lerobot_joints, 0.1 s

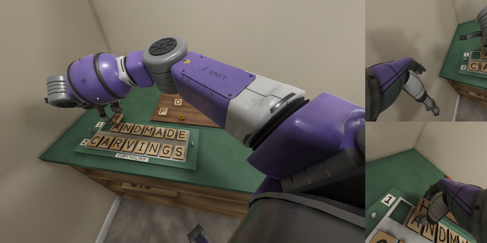R joints 119 8 -107 65 64 -89 108, 638 -69 72, -3 -4 -100, 66 -75 1, 49, tips 15 14 124, 23 78 125, 7 78 125, -10 43 56. L joints 82 39 -16 114 47 -115 30, 525 251 247, 0 0 -100, -100 0 0, 96, tips 15 12 123, 21 -106 124, 4 -106 125, -13 -107 122. Torso joints 419. Base. Head -40 47. Camera 152 -51 449, 52 -44 -73, -64 -76 0
{"right_j1.pos": 119.1, "right_j2.pos": 7.8, "right_j3.pos": -107.3, "right_j4.pos": 64.7, "right_j5.pos": 63.6, "right_j6.pos": -88.9, "right_j7.pos": 108.4, "right_grip.pos": 51, "right_thumb_x.pos": 15.1, "right_thumb_y.pos": 14.2, "right_thumb_z.pos": 124.4, "right_index_x.pos": 23.5, "right_index_y.pos": 77.7, "right_index_z.pos": 125.3, "right_middle_x.pos": 6.5, "right_middle_y.pos": 78.1, "right_middle_z.pos": 125.4, "right_ring_x.pos": -9.9, "right_ring_y.pos": 42.7, "right_ring_z.pos": 55.9, "left_j1.pos": 82.4, "left_j2.pos": 39.0, "left_j3.pos": -16.5, "left_j4.pos": 113.6, "left_j5.pos": 46.8, "left_j6.pos": -114.8, "left_j7.pos": 29.9, "left_grip.pos": 100, "left_thumb_x.pos": 15.0, "left_thumb_y.pos": 12.0, "left_thumb_z.pos": 123.1, "left_index_x.pos": 21.1, "left_index_y.pos": -105.7, "left_index_z.pos": 124.2, "left_middle_x.pos": 4.0, "left_middle_y.pos": -106.2, "left_middle_z.pos": 125.3, "left_ring_x.pos": -12.6, "left_ring_y.pos": -106.9, "left_ring_z.pos": 121.5, "t1.pos": 418.8, "forward.pos": 0.0, "left.pos": 0.0, "turn_left.pos": 0.0, "pan.pos": -40.1, "tilt.pos": 47.1}

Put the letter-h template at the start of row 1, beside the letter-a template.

{"right_j1.pos": 115.7, "right_j2.pos": -1.5, "right_j3.pos": -106.7, "right_j4.pos": 50.8, "right_j5.pos": 62.6, "right_j6.pos": -87.3, "right_j7.pos": 104.8, "right_grip.pos": 36, "right_thumb_x.pos": 16.1, "right_thumb_y.pos": 35.4, "right_thumb_z.pos": 121.2, "right_index_x.pos": 22.5, "right_index_y.pos": 67.5, "right_index_z.pos": 123.6, "right_middle_x.pos": 6.3, "right_middle_y.pos": 67.8, "right_middle_z.pos": 123.1, "right_ring_x.pos": -9.9, "right_ring_y.pos": 42.8, "right_ring_z.pos": 55.8, "left_j1.pos": 82.5, "left_j2.pos": 38.9, "left_j3.pos": -16.4, "left_j4.pos": 113.6, "left_j5.pos": 46.8, "left_j6.pos": -114.9, "left_j7.pos": 29.9, "left_grip.pos": 100, "left_thumb_x.pos": 15.0, "left_thumb_y.pos": 12.0, "left_thumb_z.pos": 123.1, "left_index_x.pos": 21.1, "left_index_y.pos": -105.7, "left_index_z.pos": 124.2, "left_middle_x.pos": 4.0, "left_middle_y.pos": -106.2, "left_middle_z.pos": 125.3, "left_ring_x.pos": -12.6, "left_ring_y.pos": -106.9, "left_ring_z.pos": 121.5, "t1.pos": 418.8, "forward.pos": 0.1, "left.pos": 0.1, "turn_left.pos": 0.0, "pan.pos": -40.1, "tilt.pos": 47.1}
